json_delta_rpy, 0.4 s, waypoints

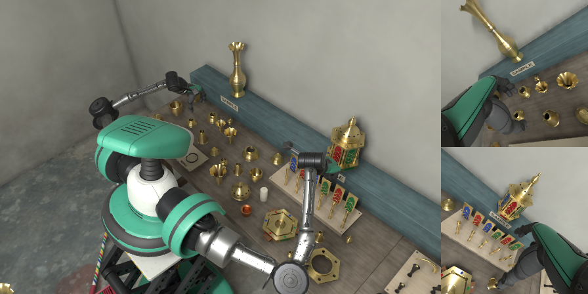R 503 -339 249, -1 0 -100, 100 0 -1, 96, tips 15 -12 123, 23 106 124, 6 106 125, -10 40 66, -21 39 60. L 503 322 202, 1 0 -100, -98 -21 -1, 60, tips 15 -9 124, 24 -84 126, 6 -85 125, -10 -40 66, -22 -39 60. Base. Camera -198 -687 1208, 43 53 -73, 73 -68 -7

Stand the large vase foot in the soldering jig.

{"right": {"position": {"x": 0.1, "y": -0.2, "z": 0.0}, "thumb": {"thumb_x": -0.1, "thumb_y": 0.3, "thumb_z": 0.1}, "index": {"index_x": -0.6, "index_y": 0.1, "index_z": 0.0}, "middle": {"middle_x": -0.7, "middle_y": 0.0, "middle_z": 0.0}, "ring": {"ring_x": -0.1, "ring_y": 0.3, "ring_z": -0.2}, "little": {"little_x": -0.3, "little_y": 0.2, "little_z": 0.7}}, "left": {"position": {"x": -43.2, "y": 129.3, "z": -63.4}, "rotation": {"roll": 0.3, "pitch": 0.1, "yaw": 5.2}, "thumb": {"thumb_x": 0.1, "thumb_y": 0.4, "thumb_z": 0.0}, "index": {"index_x": 0.0, "index_y": 0.5, "index_z": 0.0}, "middle": {"middle_x": 0.0, "middle_y": -0.2, "middle_z": 0.0}, "ring": {"ring_x": 0.0, "ring_y": -0.1, "ring_z": -0.7}, "little": {"little_x": 1.0, "little_y": 0.0, "little_z": 0.1}}, "base": {"forward": -0.1, "left": 0.0, "turn_left": 0.0}}
